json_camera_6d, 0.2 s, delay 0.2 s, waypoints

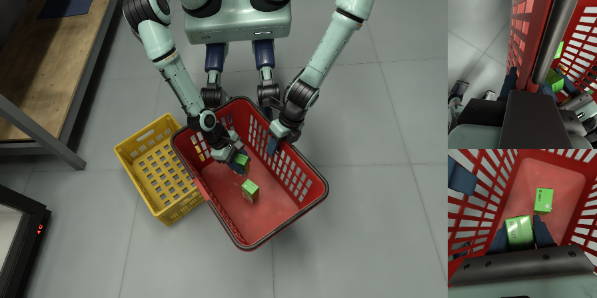R 62 51 927, 55 59 59, -45 81 -38, 41. L 162 1 900, -20 65 74, -82 30 -49, 24. Camera 1191, -13 -48 -87
{"right": {"position": [0.062, 0.051, 0.927], "rotation": [0.699, 0.055, -0.713, -0.452, 0.807, -0.381], "gripper": 0.041}, "left": {"position": [0.162, 0.001, 0.900], "rotation": [0.537, 0.699, -0.472, -0.820, 0.302, -0.486], "gripper": 0.024}}

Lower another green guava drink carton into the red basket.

{"right": {"position": [0.070, 0.081, 0.980], "rotation": [0.700, 0.054, -0.712, -0.448, 0.809, -0.380], "gripper": 0.038}, "left": {"position": [0.161, 0.001, 0.898], "rotation": [0.537, 0.697, -0.474, -0.813, 0.279, -0.510], "gripper": 0.000}}
